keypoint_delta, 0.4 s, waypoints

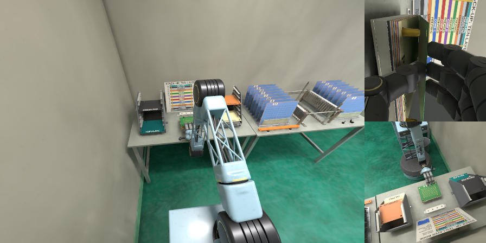R 56 793 797, -13 10 99, -1 -100 10, 0, tips 0 -9 174, 30 8 177, 0 9 177, -30 8 177. Base. Head -6 43. Camera 876, 0 68 73, 100 0 0

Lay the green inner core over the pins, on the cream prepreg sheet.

R500491501502528492501529497t500521489i500483491m500484492r500485492
